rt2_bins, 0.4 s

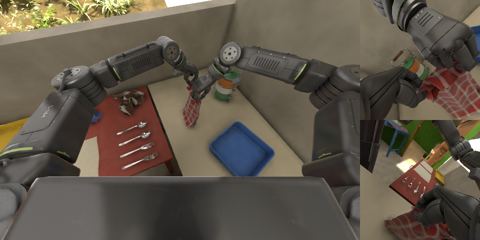R 473 -88 1052, 0 1 -100, -32 95 1, 2, tips 13 34 103, 19 49 104, 5 48 105, -8 36 47, -18 35 43. L 572 -51 1053, 0 0 -100, -34 94 -1, 0, tips 13 -35 102, 20 -48 104, 5 -47 104, -8 -36 47, -18 -35 43. Base. Head 0 60. Camera 122 -1 1472, 50 0 -87, 0 -100 0

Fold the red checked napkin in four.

0 125 138 160 128 128 131 255 128 128 128 128 128 128 128 128 128 128 128 128 128 128 128 124 140 159 128 128 131 255 128 128 128 128 128 128 128 128 128 128 128 128 128 128 128 128 128 128 128 128
